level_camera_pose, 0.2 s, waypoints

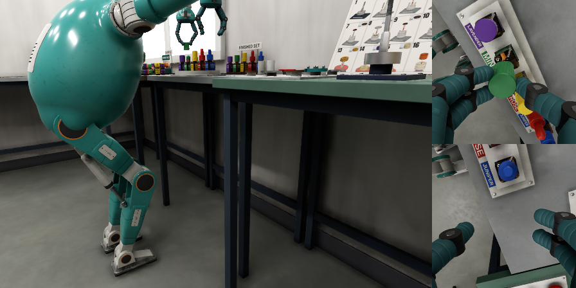R -16 -154 1134, 0 100 0, 94 0 35, 60, tips 0 -40 146, 12 38 146, -12 37 146. L -141 -135 1340, -1 100 0, 100 1 10, 19, tips 0 19 145, 12 -18 147, -12 -17 147. Base. Camera 883, 0 28 96, 100 2 0
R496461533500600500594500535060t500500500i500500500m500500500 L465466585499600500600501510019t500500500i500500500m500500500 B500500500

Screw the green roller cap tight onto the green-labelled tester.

R496462534500600500594500535060 L466469584500600500596500527005t500488496i500509496m500510497
